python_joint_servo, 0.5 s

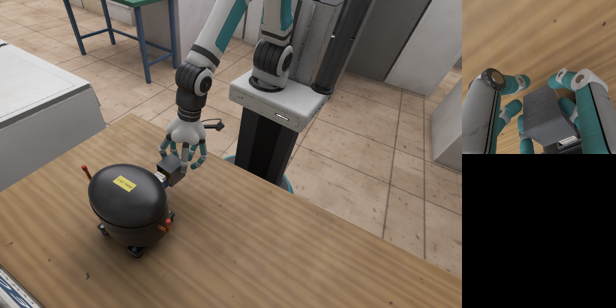R joints 1 12 125 1 30 -7, 533 -6 97, 23 0 -97, 97 10 23, 56, tips 0 -32 147, 31 -10 146, 24 25 147, -39 14 144, -31 -10 146. Torso joints 608. Base. Camera 880 355 635, -61 -35 -71, -58 81 9
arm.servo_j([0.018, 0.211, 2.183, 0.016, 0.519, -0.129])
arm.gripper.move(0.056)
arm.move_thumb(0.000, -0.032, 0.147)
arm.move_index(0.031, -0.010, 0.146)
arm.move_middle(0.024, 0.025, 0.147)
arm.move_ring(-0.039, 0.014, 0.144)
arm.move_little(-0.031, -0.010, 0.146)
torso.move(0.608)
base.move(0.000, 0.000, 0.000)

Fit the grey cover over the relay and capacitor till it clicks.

arm.servo_j([0.002, 0.238, 2.151, -0.006, 0.496, -0.069])
arm.gripper.move(0.040)
arm.move_thumb(0.000, -0.033, 0.147)
arm.move_index(0.032, -0.011, 0.146)
arm.move_middle(-0.017, 0.018, 0.129)
arm.move_ring(0.014, 0.020, 0.132)
